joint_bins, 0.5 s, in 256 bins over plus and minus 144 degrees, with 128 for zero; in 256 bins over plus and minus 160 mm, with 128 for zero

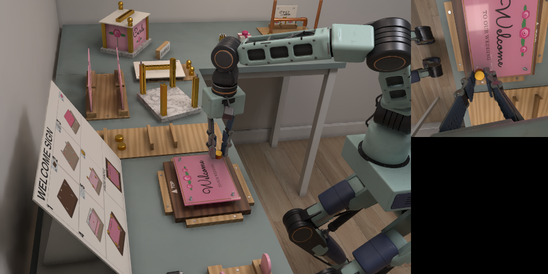R joints -41 41 -65 91 38 73 51, 544 -15 70, 0 0 -100, 99 16 0, 24. Torso joints 187. Base. Camera 823 893 761, -21 -80 -57, -97 21 6

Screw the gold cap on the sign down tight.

125 135 118 128 136 133 173 24 127 128 128 128
